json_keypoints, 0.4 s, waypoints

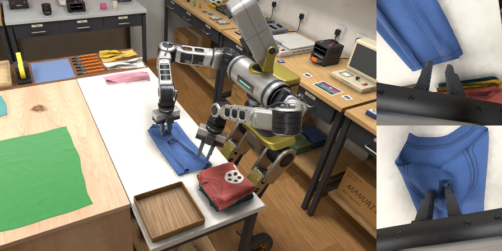R 430 -95 890, 0 0 -100, -100 -2 0, 22. L 369 137 921, 27 -1 -96, -74 64 -21, 26. Base. Camera 905 961 1767, -39 -71 -58, -89 45 5
{"right": {"points": [430.7, -94.5, 1010.1, 451.3, -94.1, 890.1, 409.3, -95.0, 890.2]}, "left": {"points": [337.3, 137.5, 1036.5, 352.3, 151.6, 916.1, 386.1, 122.1, 925.5]}, "base": [0.0, 0.0, 0.000]}

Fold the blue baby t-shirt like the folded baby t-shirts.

{"right": {"points": [409.2, -94.2, 1007.8, 429.8, -93.7, 887.8, 387.8, -94.6, 887.9]}, "left": {"points": [327.7, 137.7, 1034.7, 347.8, 153.9, 915.3, 376.0, 118.8, 924.1]}}
